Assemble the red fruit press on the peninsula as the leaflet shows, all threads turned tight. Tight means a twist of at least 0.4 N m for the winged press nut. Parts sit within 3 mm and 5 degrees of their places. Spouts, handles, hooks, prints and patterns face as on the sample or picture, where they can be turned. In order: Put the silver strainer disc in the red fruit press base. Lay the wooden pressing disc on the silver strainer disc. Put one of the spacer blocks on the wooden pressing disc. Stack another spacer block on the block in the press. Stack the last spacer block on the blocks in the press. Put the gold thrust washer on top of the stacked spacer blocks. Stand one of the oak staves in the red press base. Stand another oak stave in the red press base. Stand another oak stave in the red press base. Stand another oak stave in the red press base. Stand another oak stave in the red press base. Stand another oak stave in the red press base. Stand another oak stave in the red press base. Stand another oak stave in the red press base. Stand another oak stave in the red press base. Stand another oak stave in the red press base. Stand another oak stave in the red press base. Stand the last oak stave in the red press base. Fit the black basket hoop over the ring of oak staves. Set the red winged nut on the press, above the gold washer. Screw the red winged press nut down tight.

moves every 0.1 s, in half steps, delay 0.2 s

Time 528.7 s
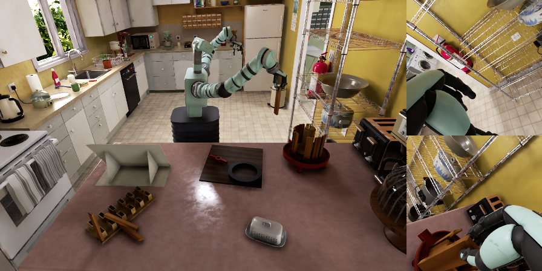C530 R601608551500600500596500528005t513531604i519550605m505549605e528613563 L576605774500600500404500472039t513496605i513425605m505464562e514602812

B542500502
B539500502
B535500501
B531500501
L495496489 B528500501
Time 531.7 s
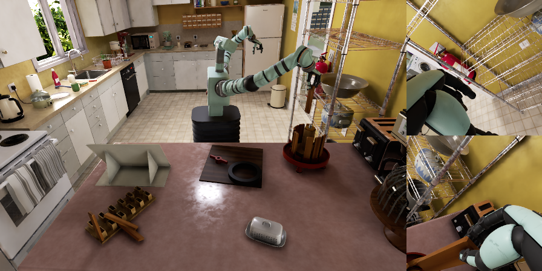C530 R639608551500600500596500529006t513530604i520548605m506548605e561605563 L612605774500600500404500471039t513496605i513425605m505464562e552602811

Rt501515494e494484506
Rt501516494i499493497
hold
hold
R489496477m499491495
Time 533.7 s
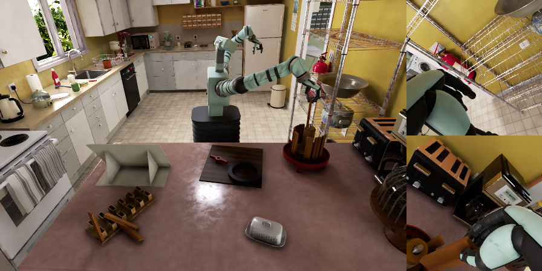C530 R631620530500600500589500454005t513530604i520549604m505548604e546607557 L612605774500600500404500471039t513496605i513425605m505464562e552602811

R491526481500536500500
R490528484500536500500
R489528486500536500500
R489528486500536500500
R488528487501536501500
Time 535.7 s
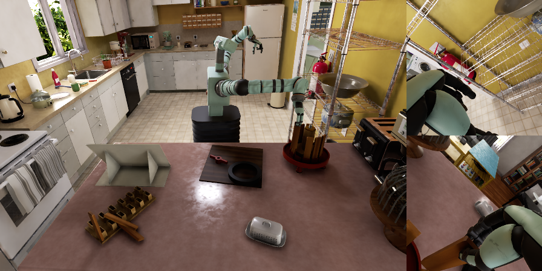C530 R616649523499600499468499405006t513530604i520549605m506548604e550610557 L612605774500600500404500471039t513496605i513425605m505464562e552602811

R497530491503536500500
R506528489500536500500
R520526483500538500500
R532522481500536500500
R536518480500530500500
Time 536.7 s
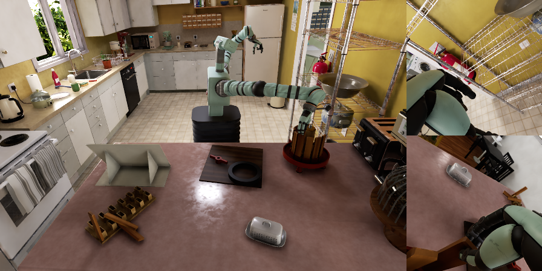C530 R623658519499600500424499435006t513530604i520549605m506548604e574617566 L612605774500600500404500471039t513496605i513425605m505464562e552602811

hold
hold
R504504493
R504508490
hold
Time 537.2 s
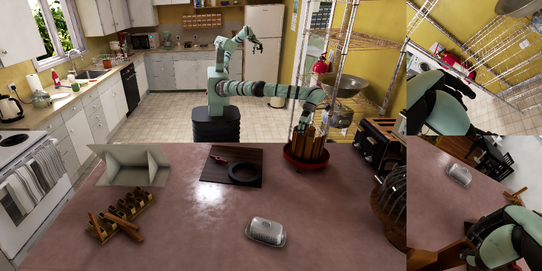C530 R623658519500600499425499434006t513530604i520549605m506548604e574617566 L612605774500600500404500471039t513496605i513425605m505464562e552602811

hold
R508502503503496500500
R514502512503492500500
R512506513501494499500
R508512509501496499500
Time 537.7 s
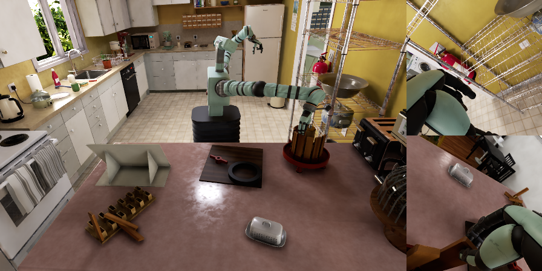C530 R624658521499600500427500432006t513530604i520549605m506548604e574616566 L612605774500600500404500471039t513496605i513425605m505464562e552602811

R506516500
R503520494
R502524493
R502528493
R500530494
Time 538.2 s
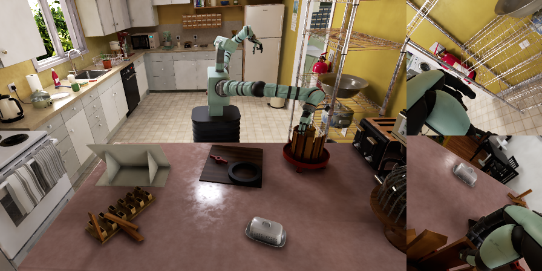C530 R625662523500600501428500431006t513530604i520549605m506548604e573617565 L612605774500600500404500471039t513496605i513425605m505464562e552602811

R502528496
R502518496
hold
R502504493
R502504493
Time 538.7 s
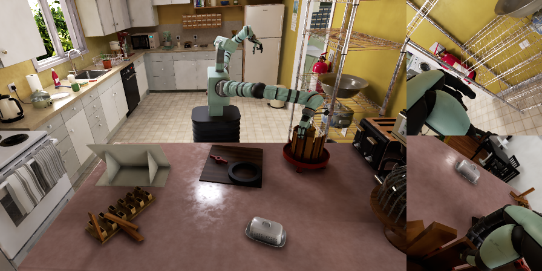C530 R625667523500600501428500431006t513530604i520549605m506548604e573619565 L612605774500600500404500471039t513496605i513425605m505464562e552602811

Rt501512496i499495498m499494498
Rt500504499i500498500m500498500
R502502493t500499500i500501500m500501500
Rt500499500i500501500
Rt500498500i500502500m500502500
Rt500498500i500503500m500502500
Rt500494500i500506500m500506500
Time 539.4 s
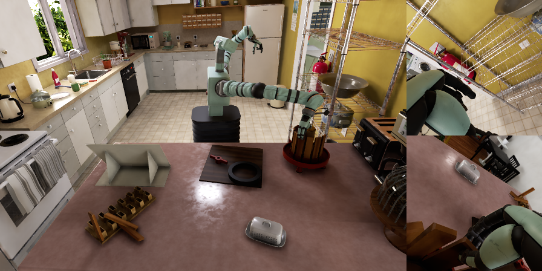C530 R625667522500600501428500431010t513528605i520550605m506550605e573619565 L612605774500600500404500471039t513496605i513425605m505464562e552602811

Rt500495500i500505500
hold
Rm500502500
R502492496
R503474494
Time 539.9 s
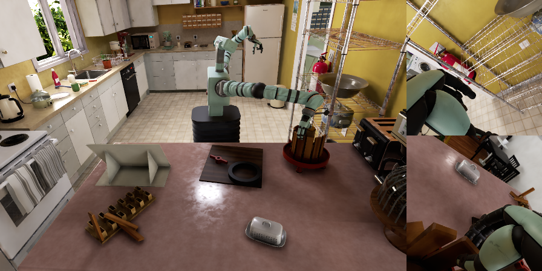C530 R625667522500600501428500431021t513523605i520556605m506555605e573619565 L612605774500600500404500471039t513496605i513425605m505464562e552602811

R504458496500494500500
R508450503500484500500
R512456510500474500500
R514472514500468500500
R514486517501466499500
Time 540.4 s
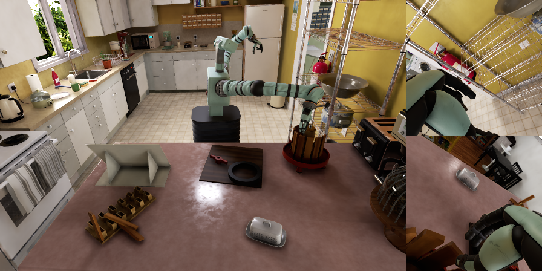C530 R626655525500600500436500423021t513523605i520556605m506556605e571614564 L612605774500600500404500471039t513496605i513425605m505464562e552602811

R517490517503464500500
R515492516501464501500
R514492517500466500500
R515490519501466499500
R517490517501464499500
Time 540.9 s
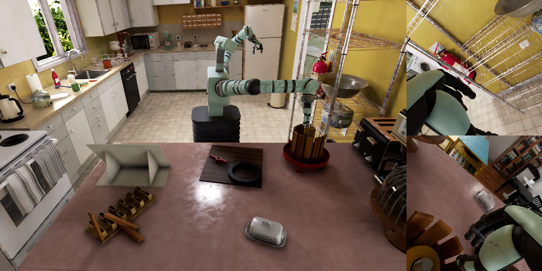C530 R630651531499600500466499406021t513523605i520556605m506556605e564612562 L612605774500600500404500471039t513496605i513425605m505464562e552602811

R515492516501464499500
R514492517503466500500
R514492517503466500500
R514490517501464499500
R515490519501464499500
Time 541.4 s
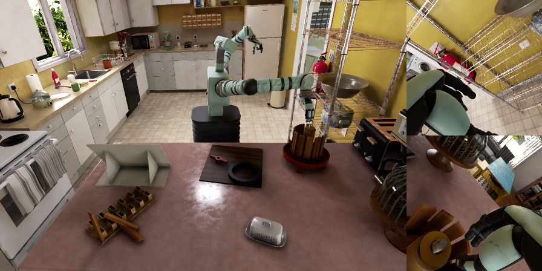C530 R634647537500600500499500400021t513523605i520556605m506556605e559611560 L612605774500600500404500471039t513496605i513425605m505464562e552602811

R514490517501466499500
R514490517500464500500
R515490519500464500500
R514492517503466500500
R514492517503464500500
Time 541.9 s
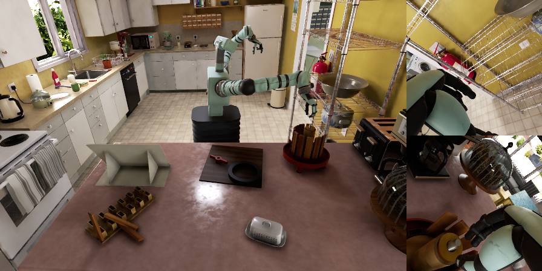C530 R639643543500600499533500406021t513523605i520556605m506556605e555610559 L612605774500600500404500471039t513496605i513425605m505464562e552602811

R514490517501464499500
R515490519501464499500
R515492519500464500500
R514490517500466500500e506488506
R512492516503468500500
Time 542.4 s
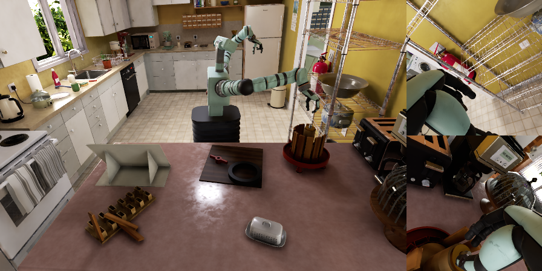C530 R643640550500600500563500423021t513523605i520556605m506556605e554610558 L612605774500600500404500471039t513496605i513425605m505464562e552602811

R510494513503474500500
R506498506501484499500
R500500500501492499500
hold
R500504497
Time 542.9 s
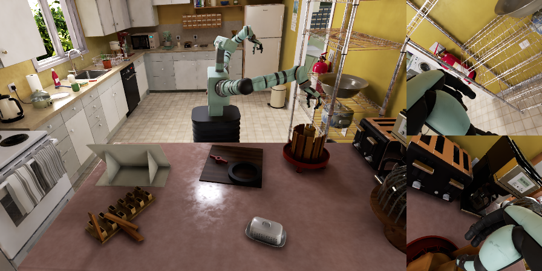C530 R645637553500600500578500437021t513523605i520556605m506556605e553609558 L612605774500600500404500471039t513496605i513425605m505464562e552602811

hold
B499500500
B496500500
B491500500
B486500499
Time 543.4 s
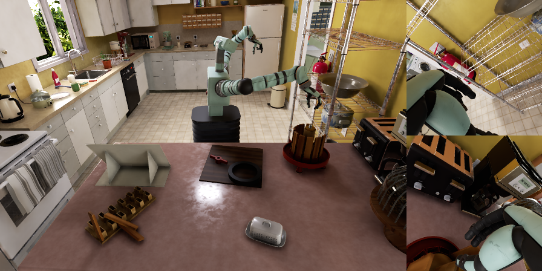C530 R645638553500600501578500437021t513523605i520556605m506556605e552609558 L612605774500600500404500471039t513496605i513425605m505464562e551602811

B482500499
R492500497500500500500 B478500499
B473500499
B469500499
B465500499
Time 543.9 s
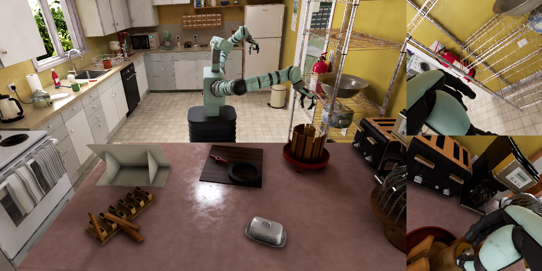C530 R633637553500600500578500437021t513523605i520556605m506556605e540609558 L601605773500600500404500471039t513496605i513425605m505464562e540602811

B461500499
B457500498
B453500498
B450500498
R494502497 B447500498
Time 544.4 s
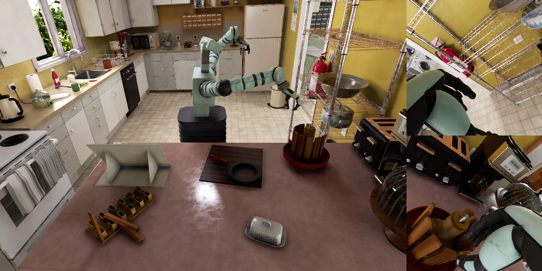C530 R610637552500600500577501436021t513523605i520556605m506556605e517609558 L579605773500600500404500472039t513496605i513425605m505464562e518602812

B444500498
B441500498
B438500497
B435500497
B434501497
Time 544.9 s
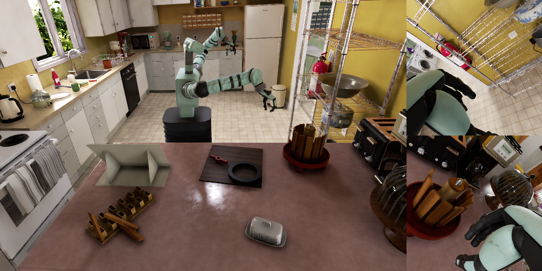C530 R578638552500600500577501436021t513523605i520556605m506556605e483609559 L548605773500600500404500473039t513496605i513425605m505464562e486602813

B432501497
L496500498 B430501496
B428500496
B427500496
B427500496
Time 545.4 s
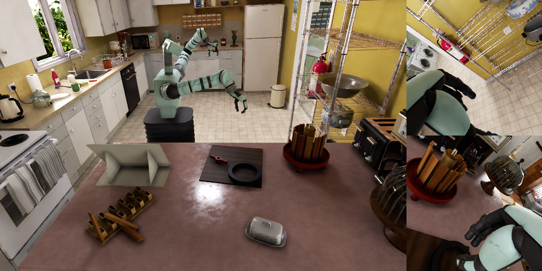C530 R537637552500600501576501435021t513523605i520556605m506556605e444609560 L510605773500600500403500474039t513496605i513425605m505464562e448603814

B427500496
L501502501 B426500496
B426501496
B427501496
B428501496
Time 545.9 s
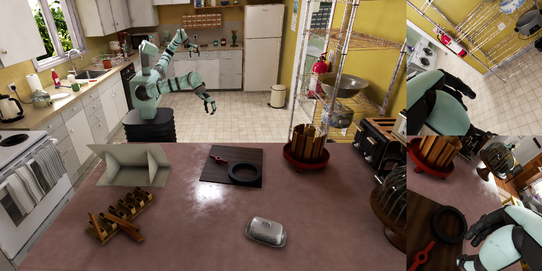C530 R494638552500600501575501434021t513523605i520556605m506556605e402609562 L470605774500600500403500475039t513496605i513425605m505464562e409603816

L499502499 B428501496
B429501497
B430501497
B433501497
B435501497
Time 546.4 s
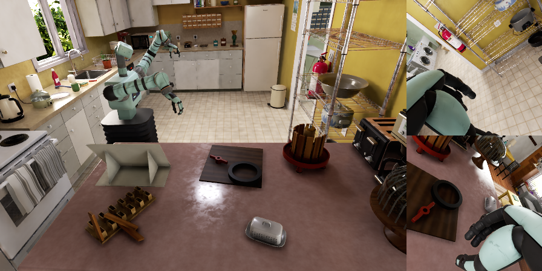C530 R448636554501600500574499433021t513523605i520556605m506556605e364609565 L427604776501600500403501476039t513496605i513425605m505464562e373603817

B438501498
B440501498
B442502498
B444502498
L496498501501500499500 B448501498
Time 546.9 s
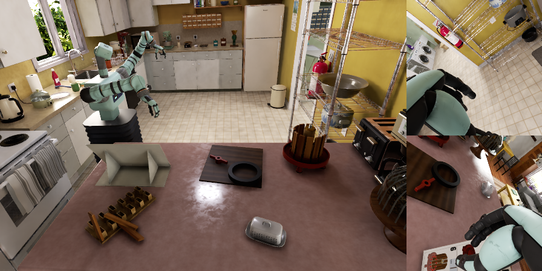C530 R417638554499600501573501432021t513523605i520556605m506556605e331609567 L399605776499600500403499477039t513496605i513425605m505464562e342604819

L506502497 B452500498
B455500498
B459500498
B464500498
B468501498
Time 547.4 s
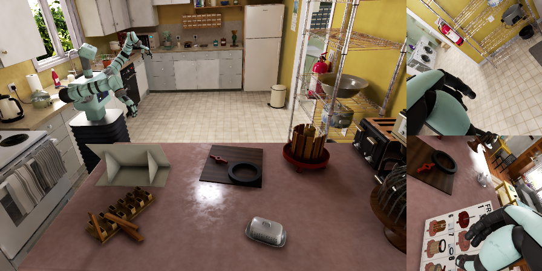C530 R390638556500600500573501432021t513523605i520556605m506556605e304609569 L373605779500600500402500478039t513496605i513425605m505464562e317603821

B472501499
B476500500
B480500500
B484500499
B488500499
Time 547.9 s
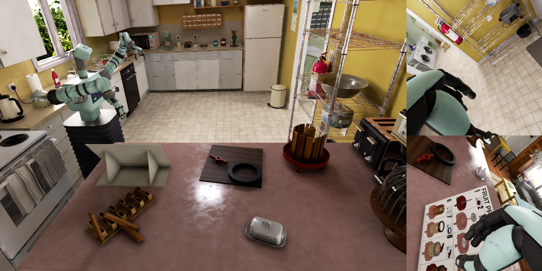C530 R374639555500600501572501431021t513523605i520556605m506556605e284609570 L358605777500600501402501479039t513496605i513425605m505464562e299603823

B493500500
hold
B501496500
B501490500
B500483500
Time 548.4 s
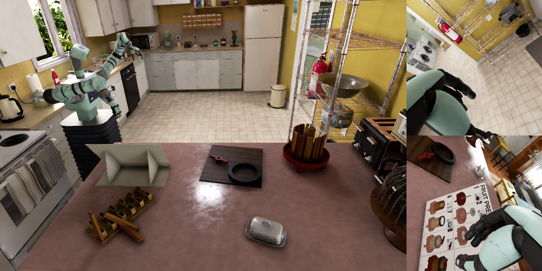C530 R371638556500600500572500431021t513523605i520556605m506556605e281609569 L355605779500600500402500479039t513496605i513425605m505464562e296603822

B500477500
B501471500
B501466500
B501460500
B501455501
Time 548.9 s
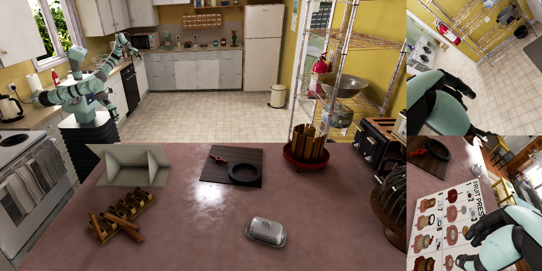C530 R370638542500600500572500431021t513523605i520556605m506556605e280609556 L354605765500600500402500479039t513496605i513425605m505464562e295603809

B501450501
B501446500
B502442500
B502438500
B501435501
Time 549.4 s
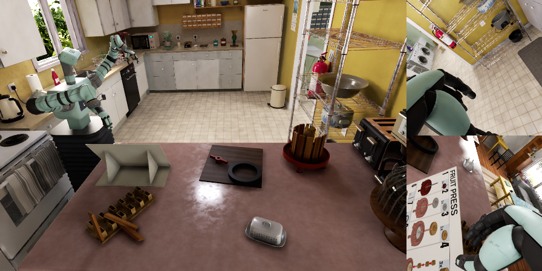C530 R369638514500600500573500431021t513523605i520556605m506556605e278609527 L352605737500600500402500479039t513496605i513425605m505464562e293603781

B501433501
B502431500
B502429500
B502428501
B502428501
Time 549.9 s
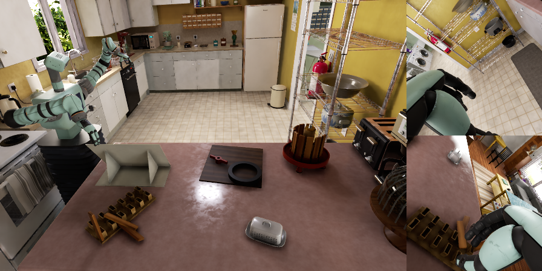C530 R367638477500600501573501431021t513523605i520556605m506556605e276609490 L350605699500600501402500478039t513496605i513425605m505464562e290603743

B502429500
B501430500
B501431501
B502433501
B502435500
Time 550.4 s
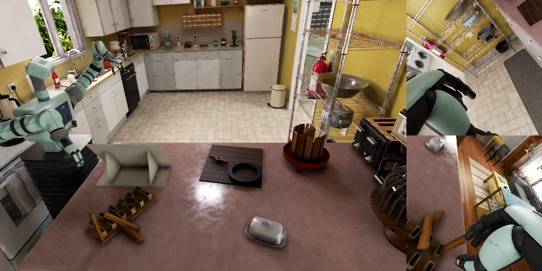C530 R365638437500600501573501432021t513523605i520556605m506556605e274609450 L348605659500600501402500478039t513496605i513425605m505464562e288603704

B501438500
B501442501
B501446501
B501450500
B501455500
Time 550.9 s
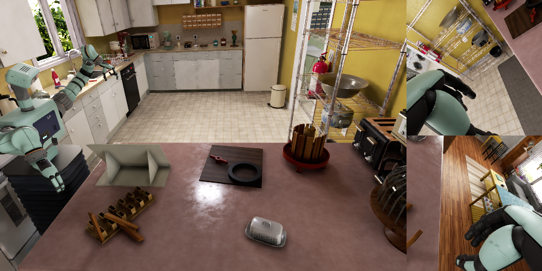C530 R363639403500600501573501432021t513523605i520556605m506556605e273609417 L346605626500600501402500478039t513496605i513425605m505464562e286603670

B501460500
B501465500
B501471500
B501477500
B501483500
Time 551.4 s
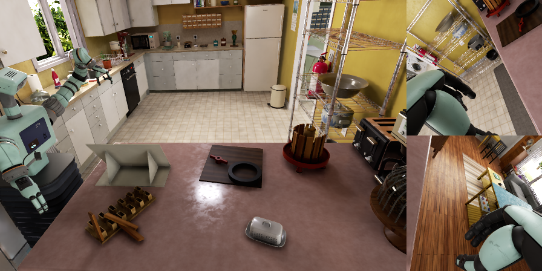C530 R362638382500600501573501432021t513523605i520556605m506556605e272609396 L345605604500600501402500478039t513496605i513425605m505464562e284603649

B500489501
hold
hold
hold
hold
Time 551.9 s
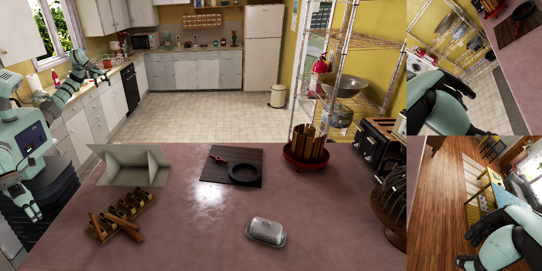C530 R362638377500600501573501432021t513523605i520556605m506556605e272609390 L344605600500600501403500478039t513496605i513425605m505464562e284603644

hold
hold
hold
hold
hold
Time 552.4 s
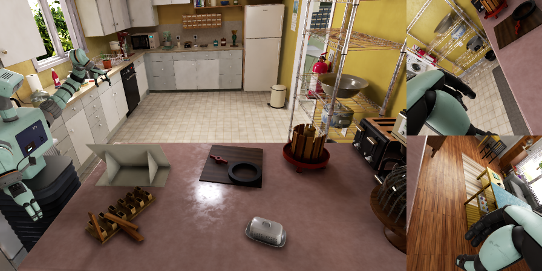C530 R362638378500600501573501432021t513523605i520556605m506556605e272609391 L344605600500600501403500478039t513496605i513425605m505464562e284603644

hold
R501502507500490500500
R504512513500480500500
R508518517500474500500
R509520521500468500500
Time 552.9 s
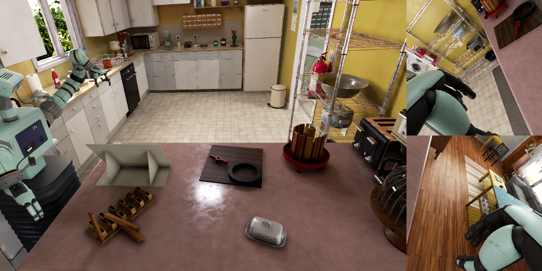C530 R363640379499600500578501438021t513523605i520556605m506556605e271609390 L344605600500600501403500478039t513496605i513425605m505464562e284603644

R511522523501464499500
R511522523501464499500
R509522524499466499500
R509522524499466499500
R509522524501464499500
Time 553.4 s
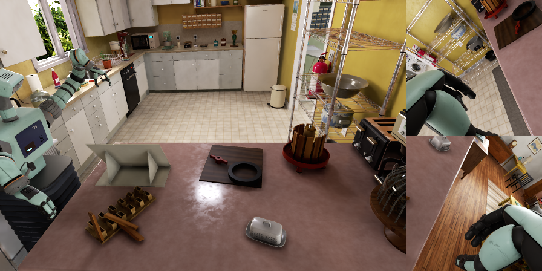C530 R366647385500600500594500466021t513523605i520556605m506556605e271611390 L344605600500600501403500478039t513496605i513425605m505464562e284603644

R511522523501464499500
R511524523500464500500
R511524523500464500500
R511522523500464500500
R509522524500464500500
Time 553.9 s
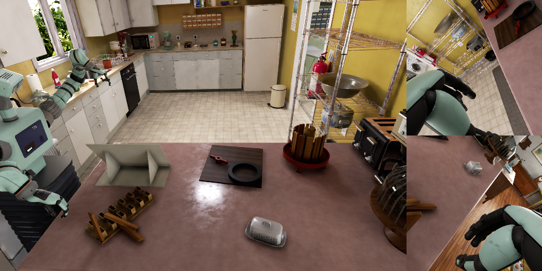C530 R370654392500600500600500500021t513523605i520556605m506556605e273614389 L344605600500600501403500478039t513496605i513425605m505464562e284603644

R509522524501464499500
R511520523501466499500
R511522523500466500500
R511522526500464500500
R511518526500464500500e532514508
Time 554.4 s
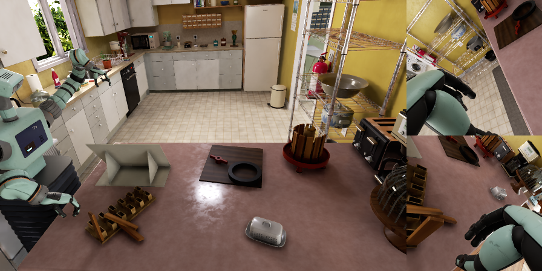C530 R373661398500600501594500533021t513523605i520556605m506556605e279618390 L344605600500600501403500478039t513496605i513425605m505464562e284603644

R512518527500464500500e535512511
R513516529500464500500
R513514529500464500500
R513512529499466499500
R513510529499466499500
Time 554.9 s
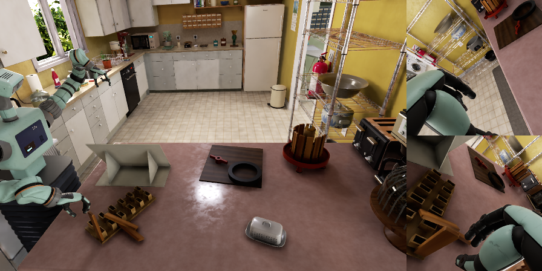C530 R377666406499600501577500564021t513523605i520556605m506556605e289623393 L344605600500600501403500478039t513496605i513425605m505464562e284603644

R511506526500470500500
R508504520500478500500
R503500511
R498498504500498500500
hold
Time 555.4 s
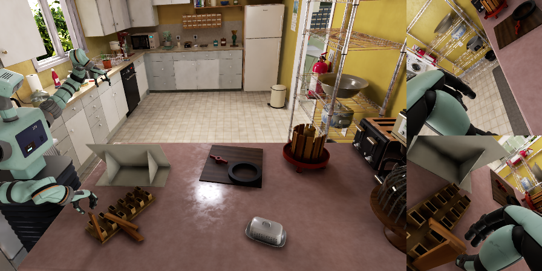C530 R380669411500600500560500580021t513523605i520556605m506556605e296626397 L344605600500600501403500478039t513496605i513425605m505464562e284603644

hold
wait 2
R499496501
R497492503
hold
hold
